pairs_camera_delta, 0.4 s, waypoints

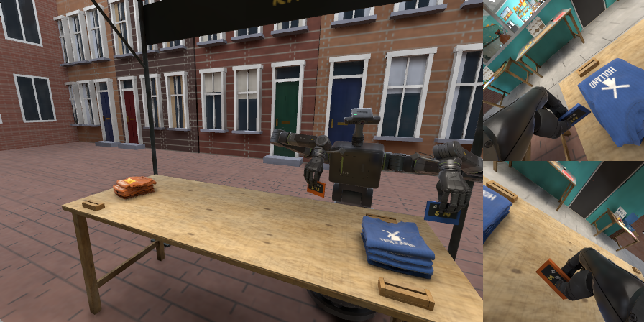R 373 118 1109, 0 97 22, -65 17 -74, 0, tips 15 38 124, 19 54 125, 5 51 125, -12 48 121, -27 50 109. L 734 173 801, -1 98 22, 42 -20 89, 1, tips 15 -36 125, 21 -52 126, 4 -52 125, -12 -50 121, -27 -48 109. Base. Camera 545, 0 -98 -22

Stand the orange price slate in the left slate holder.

R: position x=+0 y=+0 z=+0 thumb thumb_x=-3 thumb_y=+22 thumb_z=-10 index index_x=+0 index_y=-14 index_z=-6 middle middle_x=+0 middle_y=-10 middle_z=-6 ring ring_x=+0 ring_y=-2 ring_z=-1 little little_x=+0 little_y=+0 little_z=+0 | L: position x=+59 y=+0 z=+4 rotation rx=+0.2 ry=-4.5 rz=-1.3 grip=-1 thumb thumb_x=-1 thumb_y=-27 thumb_z=-12 index index_x=-2 index_y=+18 index_z=-8 middle middle_x=+0 middle_y=+2 middle_z=-1 ring ring_x=+1 ring_y=+3 ring_z=-1 little little_x=+1 little_y=+1 little_z=+0 | base forward=+5 left=-6 turn_left=-4.1
